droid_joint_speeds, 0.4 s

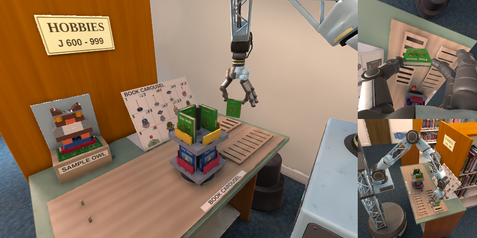R joints 8 43 -42 104 39 48 101, 569 -411 170, 0 1 -100, -99 -15 0, 70, tips 0 -48 176, 30 102 173, 0 45 178, -30 101 174. Torso joints 550. Camera 182 450 499, 62 -66 -43, -74 -67 -5

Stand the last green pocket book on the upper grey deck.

[-0.03, -0.43, 0.24, 0.39, -0.40, -0.24, -1.13, 0.64, 0.000, 0.000, 0.000, 0.000, 0.000, 0.000, 0.000, 0.000, 0.000, 0.000, 0.000, 0.000, 0.000]
